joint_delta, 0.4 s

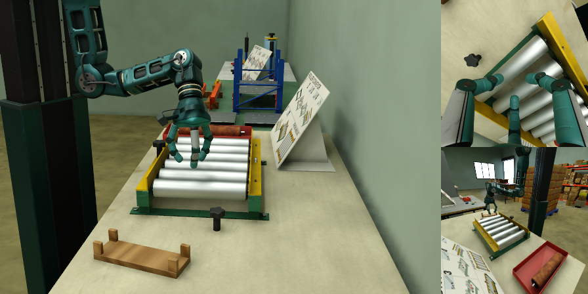R joints -20 -1 111 -34 -89 -124, 396 53 149, -2 1 -100, -74 67 2, 46, tips 0 -31 152, 27 16 152, -28 16 153. Torso joints 834. Base. Camera 1078 -813 551, -53 78 -32, 82 57 1

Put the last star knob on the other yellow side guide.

R588619262494620546501t500499500i500500500m500500499 B500500500
